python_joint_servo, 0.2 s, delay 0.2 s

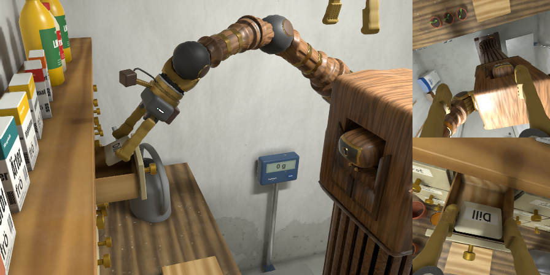R joints 130 -7 42 52 -60 -52 -131, 698 -16 592, 68 0 -73, 0 -100 1, 72. L joints 167 13 64 70 -20 -114 55, 290 78 816, 0 0 -100, 0 -100 0, 100. Torso joints 683. Camera 718 658 915, -25 -87 -43, -96 27 0
right.servo_j([2.262, -0.116, 0.731, 0.901, -1.040, -0.899, -2.285])
right.gripper.move(0.072)
left.servo_j([2.921, 0.226, 1.123, 1.225, -0.347, -1.996, 0.967])
left.gripper.move(0.100)
torso.move(0.683)

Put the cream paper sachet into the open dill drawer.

right.servo_j([2.120, -0.163, 0.697, 0.742, -1.048, -0.864, -2.323])
right.gripper.move(0.069)
